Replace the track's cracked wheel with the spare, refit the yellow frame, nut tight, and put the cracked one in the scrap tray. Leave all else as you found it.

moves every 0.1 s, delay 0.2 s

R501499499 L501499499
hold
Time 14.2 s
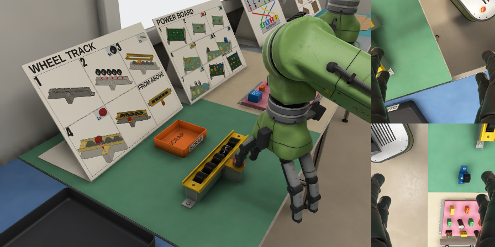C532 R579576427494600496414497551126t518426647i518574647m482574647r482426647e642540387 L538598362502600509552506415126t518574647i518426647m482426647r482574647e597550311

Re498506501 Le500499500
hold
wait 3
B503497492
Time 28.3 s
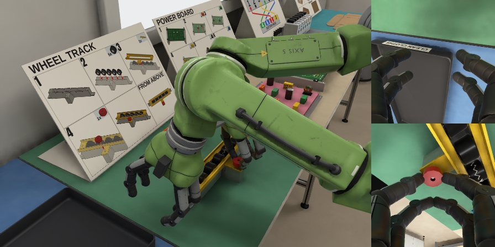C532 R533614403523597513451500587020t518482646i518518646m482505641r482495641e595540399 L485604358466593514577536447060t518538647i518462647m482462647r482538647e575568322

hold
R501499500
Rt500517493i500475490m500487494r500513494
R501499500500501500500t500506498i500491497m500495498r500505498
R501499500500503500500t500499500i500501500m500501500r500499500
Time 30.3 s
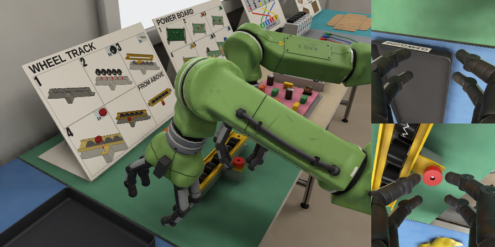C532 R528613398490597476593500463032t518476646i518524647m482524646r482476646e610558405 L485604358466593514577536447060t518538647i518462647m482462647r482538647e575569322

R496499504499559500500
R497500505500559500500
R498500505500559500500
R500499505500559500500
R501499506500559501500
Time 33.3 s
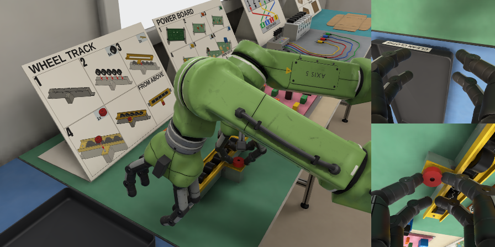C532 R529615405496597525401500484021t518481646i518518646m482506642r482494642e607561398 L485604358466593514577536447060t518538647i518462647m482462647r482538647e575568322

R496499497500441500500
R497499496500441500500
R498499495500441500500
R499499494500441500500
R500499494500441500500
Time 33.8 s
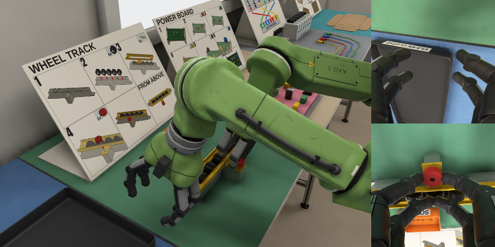C532 R526614403477597511458500409021t518481646i518518646m482506642r482494642e617564401 L485604358466593514577536447060t518538647i518462647m482462647r482538647e575568322

R502499494500441500500
R503499495500440500500e494491506 Le499501500
R504499495500440500500
R505499496500441500500
R506499497500441500500
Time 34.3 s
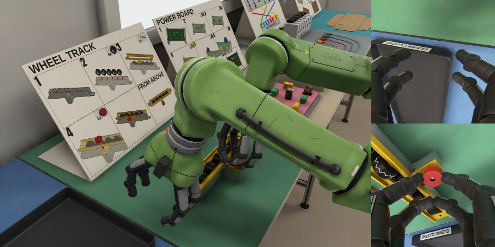C532 R526614399479597485560500420021t518481646i518518646m482506642r482494642e616562404 L485604358466593514577536447060t518538647i518462647m482462647r482538647e575568322

R507499498500440500500
R507499499500440500500
R507499501500441499500
R507499502500441499500
R506499503500441500500
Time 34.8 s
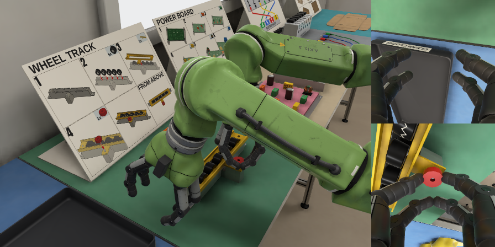C532 R530614397507596475597500525021t518481646i518518646m482506642r482494642e605555406 L485604358466593514577536447060t518538647i518462647m482462647r482538647e575568322

R506499504501440500500
R505499505501440500500
R504499506501440500500
R502499506500441500500
R501499507500441500500
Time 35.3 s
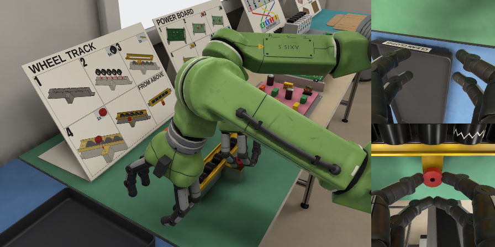C532 R533614400524597491534500594020t518481646i518518646m482506642r482494642e595545403 L485604358466593514577536447060t518538647i518462647m482462647r482538647e575568322

R500499506500443500500
R500499505501454500500
R500499503501469500500e502493495 Le499500500
R500499501500484500500
hold
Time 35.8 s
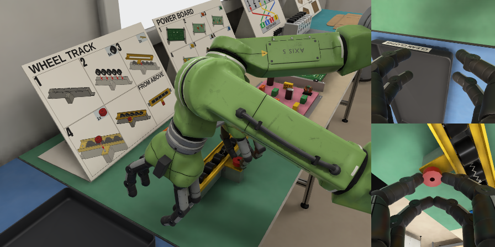C532 R533614403522597514447500585020t518481646i518518646m482506642r482494642e595540399 L485604358466593514577536447060t518538647i518462647m482462647r482538647e575568322

R501499500
hold
Rt500508498i500487496m500496499r500504499
R501499500500501500500t500503500i500496499m500499500r500501500
R501499500500503500500t500499500i500501500m500501500r500499500
R502499499500510500500i500501500m500501500r500499500
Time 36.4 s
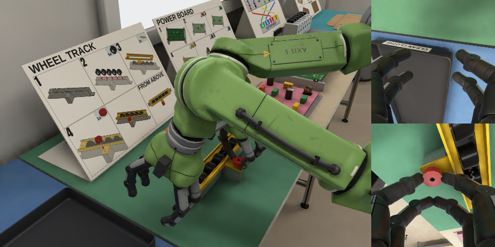C532 R533614404522597514446500584021t518481646i518518647m482507643r482493643e595539399 L485604358466593514577536447060t518538647i518462647m482462647r482538647e575568322

R502498498500520500500t500498500i500502500m500502500r500498500
R502497496500536501500t500498500i500502500m500503500r500497500
R502497495500550501500t500495500i500505500m500508501r500492501
R502498494500557500500i500504499m500512502r500488502
R501499494500559500500m500512503r500488503
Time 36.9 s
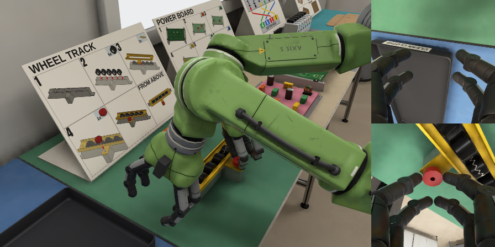C532 R533613402525597502493500600029t518477647i518522647m482510643r482490643e594541401 L485604358466593514577536447060t518538647i518462647m482462647r482538647e575568322

R499499495500559500500t500501500i500501500m500509503r500491503
R498499495500559500500t500501500m500506502r500494502
R497499496499559500500
R496500497500559500500
R495500498500559500500
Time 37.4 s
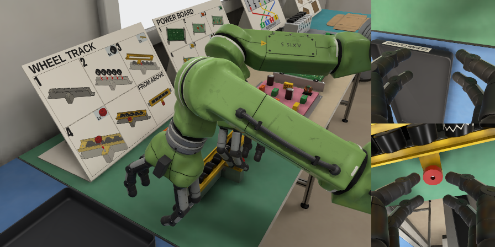C532 R531613398512597477590500544033t518475646i518525647m482523646r482477646e600550405 L485604358466593514577536447060t518538647i518462647m482462647r482538647e575568322

R495500499500559500500m500501500r500499500
R495499501500559501500
R495499502500559501500
R495499503500559500500
R496500504499559500500
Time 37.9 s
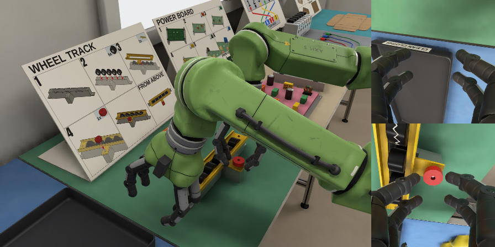C532 R528613398488597478588500452033t518475646i518525647m482524646r482476646e612560405 L485604358466593514577536447060t518538647i518462647m482462647r482538647e575568322

R497499505500559501500
R499500505500559500500
R500499506500559500500
R501499506500559500500
R502499506500559500500
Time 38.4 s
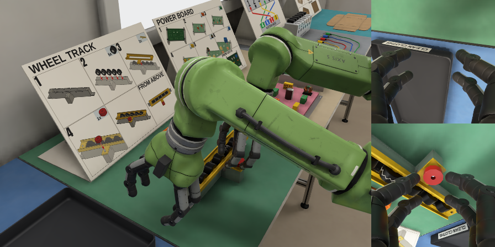C532 R526613402475597503489500401033t518475646i518525647m482525646r482475646e618564402 L485604358466593514577536447060t518538647i518462647m482462647r482538647e575568322

R503499505500559501500
R505500504500559500500
R506500504500559500500
R507499503500559500500
R507499501500559500500
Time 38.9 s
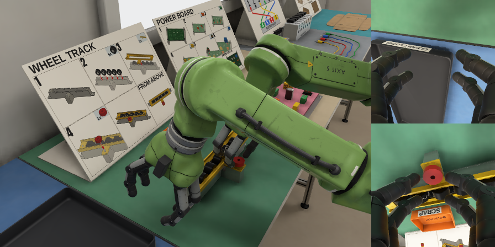C532 R528613405490597524407500462033t518475646i518525647m482525646r482475646e611563399 L485604358466593514577536447060t518538647i518462647m482462647r482538647e575568322

R507500500500559500500
R507501499500556500500
R506501499500545500500
R504500499500530500500
R503500499500515500500
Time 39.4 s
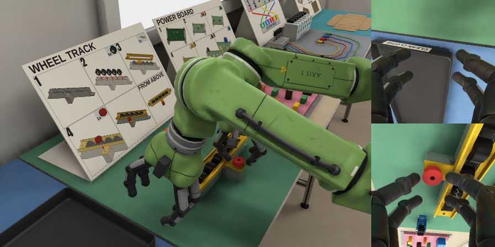C532 R531614405512597523412500548033t518475646i518525647m482525646r482475646e600560398 L485604358466593514577536447060t518538647i518462647m482462647r482538647e575568322

R502499500500505500500
hold
hold
R501500500500499500500t500502500i500497500m500498500r500502500
R501501500500498500500t500508500i500495500m500492500r500508500
Rt500507500i500495500m500490500r500510500
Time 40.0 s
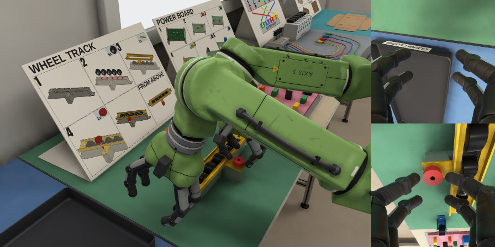C532 R532614405516597521420500559033t518475646i518525647m482525646r482475646e599559398 L485604358466593514577536447060t518538647i518462647m482462647r482538647e575568322

R501500501500497500500i500495500m500495500r500505500
R500500501500492500500t500501500i500499500
R499500501500485500500t500506498i500492497m500496498r500504498
R498500502500468500500t500510496i500486495m500489496r500511496e512501499 Le499501500
R496500502500451501500t500513495i500482493m500485494r500515494
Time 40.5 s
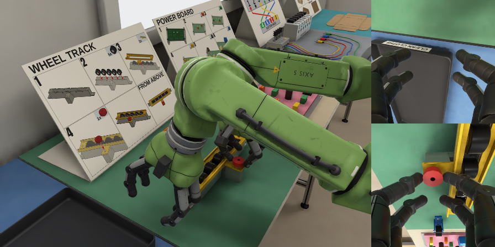C532 R531614405513596523413500549025t518480647i518521647m482517646r482483646e600560398 L485604358466593514577536447060t518538647i518462647m482462647r482538647e575568322

R495499501500442501500i500484494
R495499500500441500500t500513495i500484494
R495499499500441500500
R495499497500441500500t500512496
R496499496500441500500
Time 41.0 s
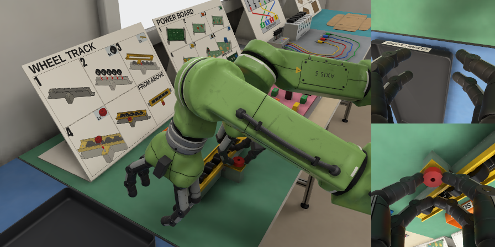C532 R528614405491597524407500464021t519482646i518519646m482506642r482494642e611563399 L485604358466593514577536447060t518538647i518462647m482462647r482538647e575569322

R497499495500441500500
R499499494500441501500
R500499494500441501500
R501499494500441500500
R503499494500441500500
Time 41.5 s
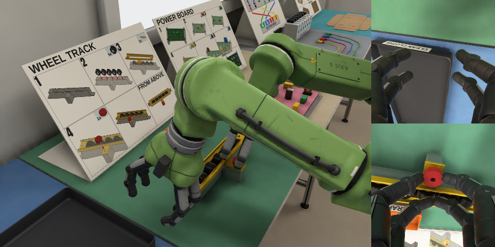C532 R526614402474597503488500401021t519482646i518519646m482506642r482494642e618565402 L485604358466593514577536447060t518538647i518462647m482462647r482538647e575569322

R504499494500441500500
R505499495500441500500
R506499496500441500500
R507499497500441500500
R507499499500440500500
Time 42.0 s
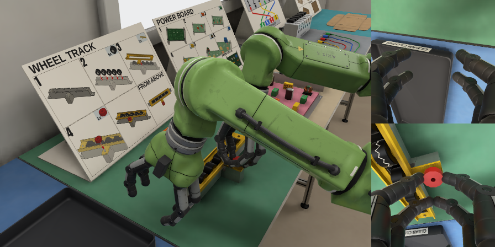C532 R527614398485597479581500441021t519482646i518519646m482506642r482494642e612561405 L485604358466593514577536447060t518538647i518462647m482462647r482538647e575569322

R508499500500440500500e474478502 Le500500500
R507499501500441500500
R507499503501441500500
R506499504500441500500
R505499505500440500500
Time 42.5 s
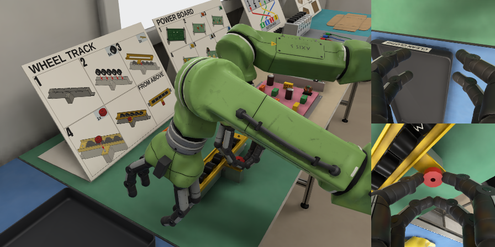C532 R531614398512596476590500543021t519482646i518519646m482506642r482494642e600551406 L485604358466593514577536447060t518538647i518462647m482462647r482538647e575569322

R504499506500440500500
R503499507500441501500
R502499507500441501500
R501499507500443500500
R500499505501455500500
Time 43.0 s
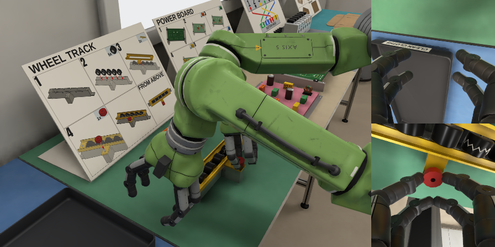C532 R533614401526597501494500600021t519482647i518519646m482506642r482494642e594542402 L485604358466593514577536447060t518538647i518462647m482462647r482538647e575569322

R499499504500470500500t499513495i501484494
R500499502500484500500i501484494
Ri501484494
Ri501484494
Ri501484494
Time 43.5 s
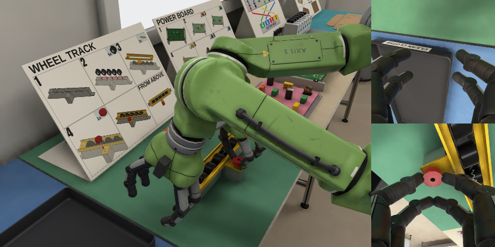C532 R533614403522596514447500585021t518482647i518519646m482506642r482494642e595540399 L485604358466593514577536447060t518538647i518462647m482462647r482538647e575569322

Rt500509497i501488496m500497499r500503499
R501499501500501500500t500503499i500496499m500499500r500501500
R501499500500504500500t500499500i500501500m500501500r500499500
R502499500500511500500t500499500i500501500m500501500r500499500
R502499499500520501500t500499500i500502500m500502500r500498500
R502498496500536501500t500498500i500502500m500503500r500497500
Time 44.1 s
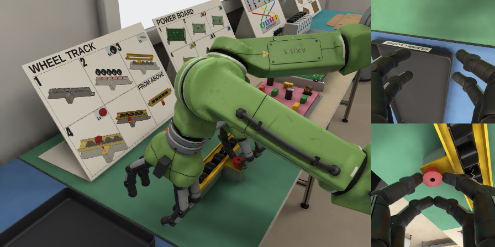C532 R533614403524596511457500590025t518479647i518520647m482508643r482492643e595540400 L485604358466593514577536447060t518538647i518462647m482462647r482538647e575569322

R502497494500550500500t500496499i500506500m500508501r500492501
R501497494500557500500t500496499m500512502r500488502
R500498494500558500500t500498500i500503500m500512503r500488503
R499499495499559500500i500499500m500509503r500491503
R498500495499559500500i500499500m500506502r500494502
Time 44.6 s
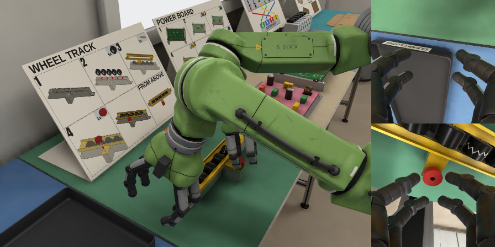C532 R533613400524597491537499593035t518475646i518525647m482518644r482482644e595545403 L485604358466593514577536447060t518538647i518462647m482462647r482538647e575569322

R497500496500559500500
R496499497500559500500
R495499498500559501500
R495499499500559500500r500499500
R495500501500559500500
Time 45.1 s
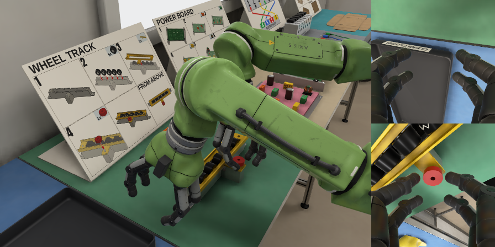C532 R530613398503597474599500512033t518475647i518524647m482524646r482476646e605556406 L485604358466593514577536447060t518538647i518462647m482462647r482538647e575569322

R495500502500559500500
R496500503500559500500
R497499504500559500500
R498499505500559501500
R498499505500559501500
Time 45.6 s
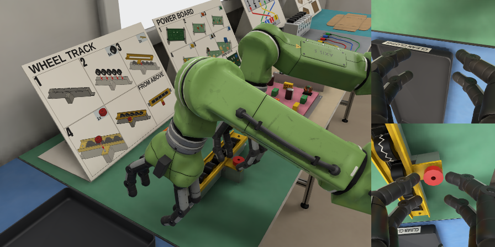C532 R526613399480597485558500419033t518475647i518524647m482524646r482475646e616563404 L485604358466593514577536447060t518538647i518462647m482462647r482538647e575569322

R500500506500559500500
R501499506500559500500
R503499506500559500500
R503499505500559501500
R505499504500559501500
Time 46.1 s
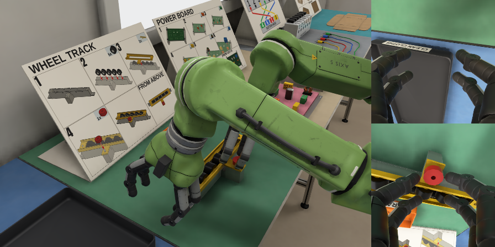C532 R526613403477597511457500410033t518475647i518524647m482524646r482475646e617565401 L485604358466593514577536447060t518538647i518462647m482462647r482538647e575569322

R506499504500559500500
R507499503500559500500
R507499501500559500500
R507501500500559500500
R506501499500557500500
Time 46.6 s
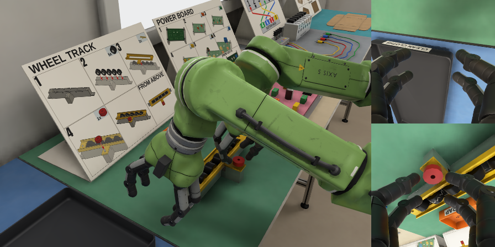C532 R529613405499597526400500495033t518475647i518524647m482524646r482475646e606562398 L485604358466593514577536447060t518538647i518462647m482462647r482538647e575569322

R506501499500544500500
R505501499500530500500
R503500499500515500500
R501499500499505500500
R501499500
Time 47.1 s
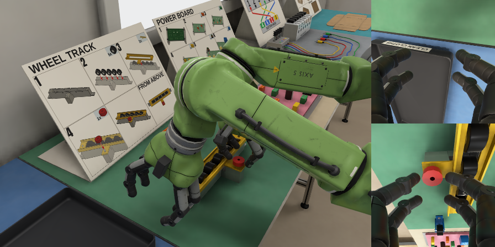C532 R532614405516596521421500561033t518475647i518524647m482524646r482475646e599560398 L485604358466593514577536447060t518538647i518462647m482462647r482538647e575569322

hold
Rt500503500i500497500m500498500r500502500
R501500500500499500500t500506500i500495500m500495500r500508500
Rr500510500
R501500500500498500500t500506500i500495500m500495500r500505500
R501499500500497501500t500500499i500495500m500495500r500504500
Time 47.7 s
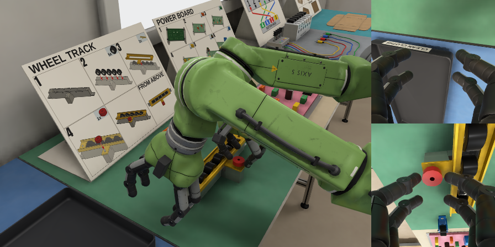C532 R532614404516597520421500561026t518479647i518521647m482521646r482479647e599560398 L485604358466593514577536447060t518538647i518462647m482462647r482538647e575569322

R501500501500492501500t500500499i500499500m500495500
R500500501500484500500t500506498i500493498m500495498r500506498
R498500501500467500500t500511497i500488495m500491496r500511496e510500498 Le499500500
R496499501500451500500t500509498i500490496m500495497r500508497
R496499501500443500500i500490496m500496498r500505498
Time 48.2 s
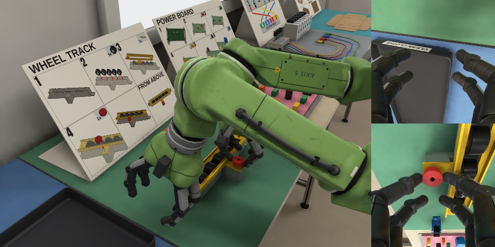C532 R531614405510597524407500537023t518480647i518519647m482513645r482488645e602560398 L485604358466593514577536447060t518538647i518462647m482462647r482538647e575569322

R495499500501441500500t500509497i500488496m500498499r500503499
R495499498500441501500t500510497i500485495m500496499r500504499
R495499497500441500500t500511496i500483494m500495498r500505498
R496499495500441500500t500512496i500482493m500494498r500506497
R497499494500441500500
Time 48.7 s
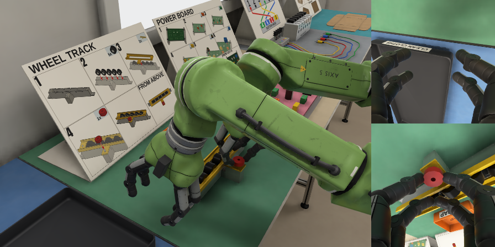C532 R527614404484597520422500437022t518482647i518520647m482508643r482495643e613564399 L485604358466593514577536447060t518538647i518462647m482462647r482538647e575569322

R499499494500441501500
R500499494500441501500t500512495
R502499494500441500500
R503499494500441500500
R504500494500441500500
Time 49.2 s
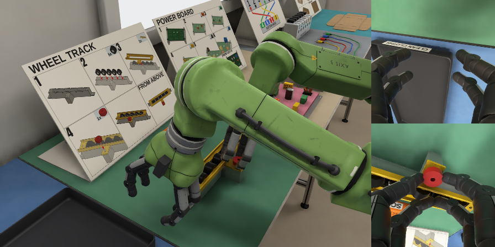C532 R526614401475597495518500402021t518482647i518519646m482508643r482495642e618565403 L485604358466593514577536447060t518538647i518462647m482462647r482538647e575569322

R505499495500441500500
R506499496500441500500
R507499497500441500500
R507499499500440500500
R508499500500440500500
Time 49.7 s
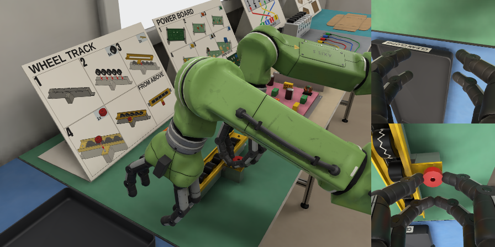C532 R528614398489597476591500458021t518481647i518519646m482508643r482495642e610560405 L485604358466593514577536447060t518538647i518462647m482462647r482538647e575569322

R508499501501441500500
R507499502501441500500
R506499504500441500500
R505499505500440500500e480476494 Le498499500
R504499506500440500500e484477492 Le498499500
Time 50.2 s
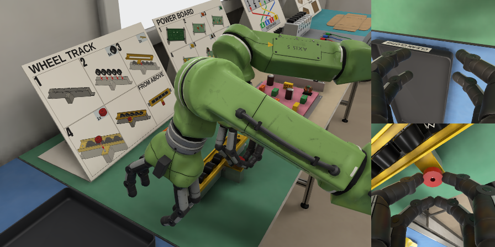C532 R532614398518597481573500568021t518481646i518519646m482508643r482495642e598550405 L485604358466593514577536447060t518538647i518462647m482462647r482538647e575569322

R503499506500440500500e489481491 Le499500500
R502499506500441500500
R501499506501443500500
R500499505500455500500
R500499503500470500500
